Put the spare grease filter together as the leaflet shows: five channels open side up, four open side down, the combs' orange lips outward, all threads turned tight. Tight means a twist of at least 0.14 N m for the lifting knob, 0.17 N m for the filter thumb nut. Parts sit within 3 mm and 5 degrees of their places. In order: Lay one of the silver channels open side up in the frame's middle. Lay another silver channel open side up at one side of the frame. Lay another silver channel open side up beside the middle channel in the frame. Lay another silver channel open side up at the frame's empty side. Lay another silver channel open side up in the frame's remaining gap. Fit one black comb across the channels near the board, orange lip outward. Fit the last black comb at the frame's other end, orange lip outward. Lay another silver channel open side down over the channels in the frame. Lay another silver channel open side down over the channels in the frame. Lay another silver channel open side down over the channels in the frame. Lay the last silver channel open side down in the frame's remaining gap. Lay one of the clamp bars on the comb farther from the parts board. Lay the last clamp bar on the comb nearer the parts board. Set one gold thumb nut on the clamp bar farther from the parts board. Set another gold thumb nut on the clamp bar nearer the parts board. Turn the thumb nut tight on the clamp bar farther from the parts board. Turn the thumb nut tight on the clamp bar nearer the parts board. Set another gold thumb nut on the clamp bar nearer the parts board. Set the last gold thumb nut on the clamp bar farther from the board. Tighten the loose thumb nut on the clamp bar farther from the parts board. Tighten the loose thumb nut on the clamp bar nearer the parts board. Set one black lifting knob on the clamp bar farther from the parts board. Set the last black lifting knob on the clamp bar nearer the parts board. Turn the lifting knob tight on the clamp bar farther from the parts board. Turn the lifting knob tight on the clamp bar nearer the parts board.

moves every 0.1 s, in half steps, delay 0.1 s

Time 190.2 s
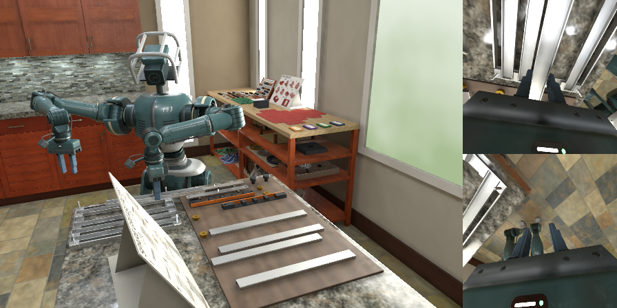C519 R337621560500600500402500518036e291562619 L426635526498600499467500594029e494572558

L396496514
L404508513
L419530512
L445542506
L475544503
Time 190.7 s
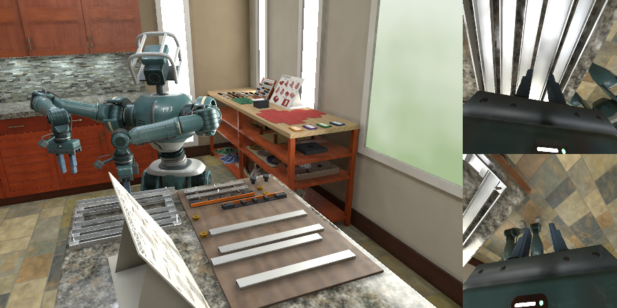C519 R337621560500600500402500518036e291562620 L400637529498600499467500594029e471573554

L496532500
hold
L502502499
hold
hold
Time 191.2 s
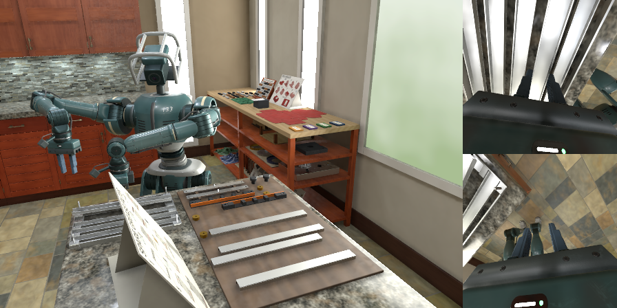C519 R337621560500600500402500518036e291562620 L396644529497600499467500594029e468577553

hold
L502506499499500503500
L503514501
L503518501
L501516502
L503512501
L505508502
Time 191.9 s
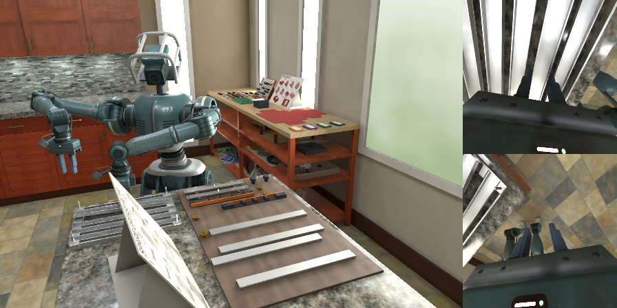C519 R337621560500600500402500518036e291562620 L397647529496600499467500594029e469578553

L504508500
L500510500500500496500
L500512500502500493500
L500512500502500495500
hold
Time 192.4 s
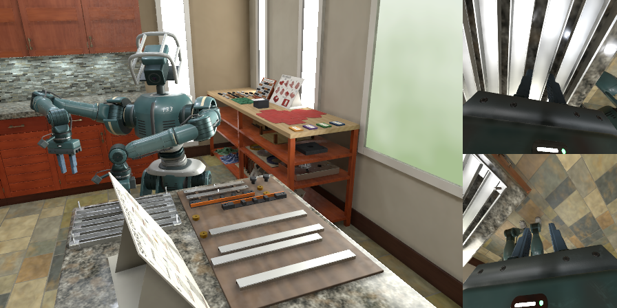C519 R337621560500600500402500518036e291562620 L397650529499600499467500594029e468580553

hold
hold
L500500500500500500510
L500500500500500500507
hold
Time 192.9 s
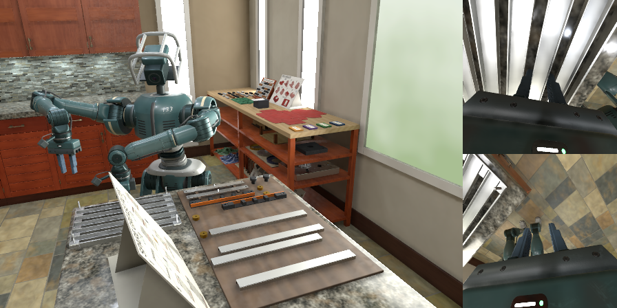C519 R337621560500600500402500518036e291562620 L398651529500600500467500594033e467580553

hold
L500492500
L500476500
L506456498500494500500
L514440497500482500500
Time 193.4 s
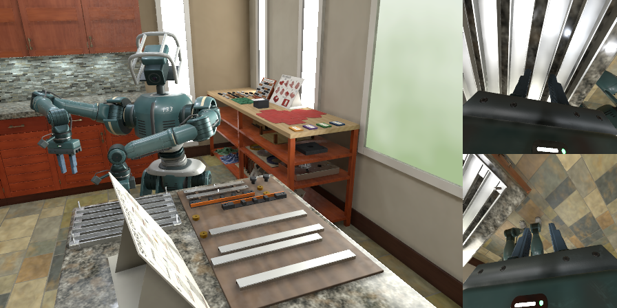C519 R337621560500600500402500518036e291562620 L398648529500600500467500594036e467579553

L529438493500460500500e530460506
L544450487500430500500e539462507
R510500498500492500500 L554466484500412500500e543470507
R530500495500478500500 L553478486500406500500
R554500490500460500500 L548482486500404500500
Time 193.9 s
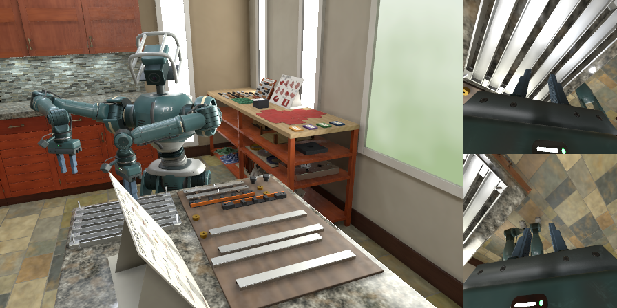C519 R338621560500600500401500516036e291562619 L406635527499600500427500569036e476570554

R576500486500442500500 L544484487500404500500
R589500481500430500500 L544484487502404499500
R597500480500424500500 L544484487502404499500
R600500481500422500500e559488435 L543484488500404500500
R600500481499422498500 L543482488500404500500e529476515
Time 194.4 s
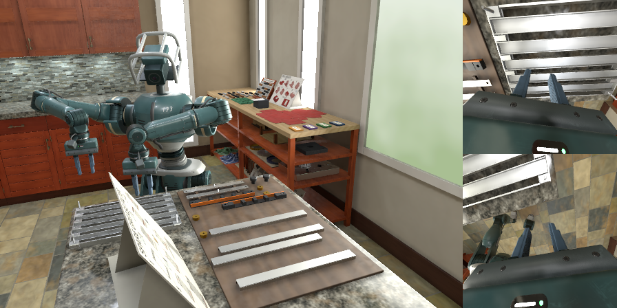C519 R358621556500600500407500463036e301560605 L419630524500600500401500486036e485566557

R600498481499422498500 L545484489500404500500
R600500481500422500500 L546482487500404500500
R598500482500426500500 L548482486500406500500
R594500481499428498500 L553480486500410500500
R578500485499438498500 L549482488500424500500
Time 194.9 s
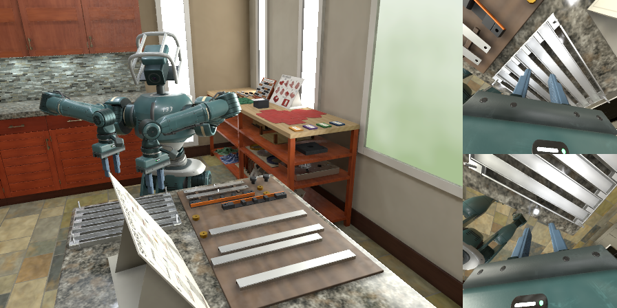C519 R385621551499600500455500410036e320559588 L431626520499600499449499414036e494561561

R558500491499454498500 L543484488500444500500
R536500493500472500500 L529488491500466500500
R514500497500488500500 L511494496500486500500
R502500499 L502500499
hold
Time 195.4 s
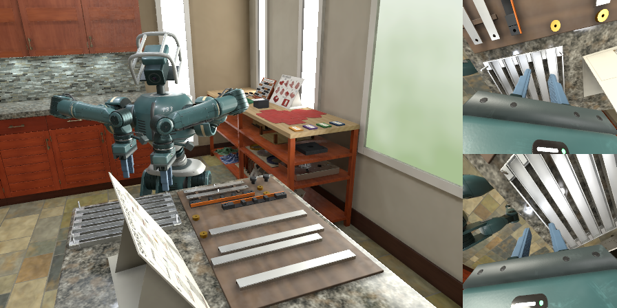C519 R398621549500600500491500400036e331561582 L440622518499600499491499400036e500559564

hold
L500500500 B499502504
B498505515
B497509531
B495514546
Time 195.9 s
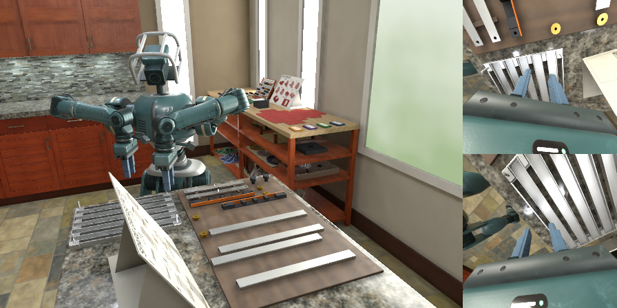C519 R401621549500600500493500400036e333562581 L443622519500600499493499400036e502559566

B493518557
B491520565
B491521570
B491521570
B491520565
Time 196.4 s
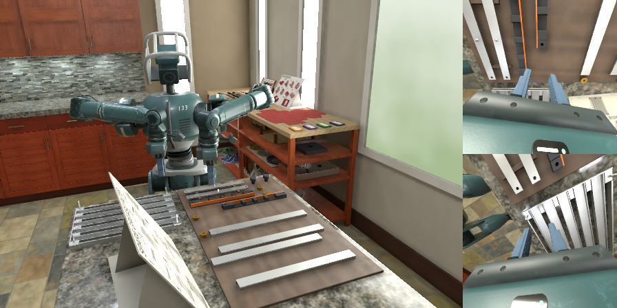C519 R433621551500600500514500401036e360561567 L482622530499600499514499401036e529559589

B492517557
B494513546
B497509532
B499505516
hold
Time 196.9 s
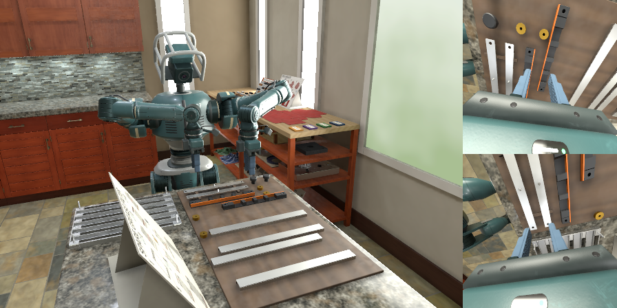C519 R462621559500600500533500406036e387561560 L513622548499600499533499406036e548559614

hold
hold
hold
hold
hold
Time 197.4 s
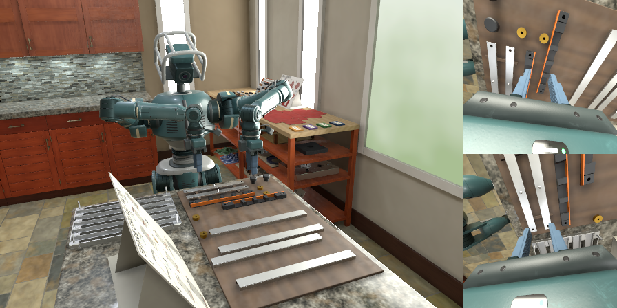C519 R463621559500600500534500406036e387561560 L514622548500600499534499406036e548559615

hold
L504518488500500500503
L506540476502498499500
L509564467
L511578466
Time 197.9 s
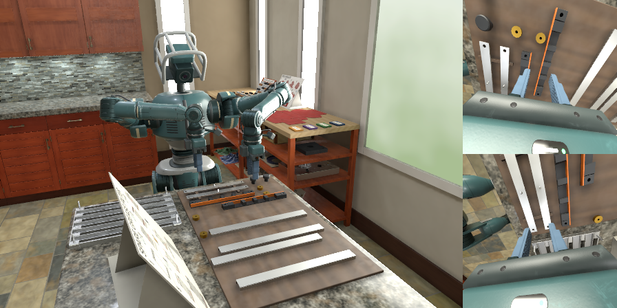C519 R463621559500600500534500406036e388561560 L515628545500600500534500406039e547561613

L507572478
L503552490
L499528498
hold
hold
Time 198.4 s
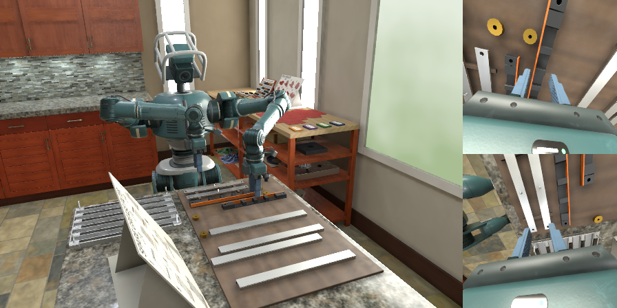C519 R463621559500600500534500406036e388561560 L516642541500600500535500406039e545569607

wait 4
L499498498
hold
hold
hold
L498510501
L498520501500502500500
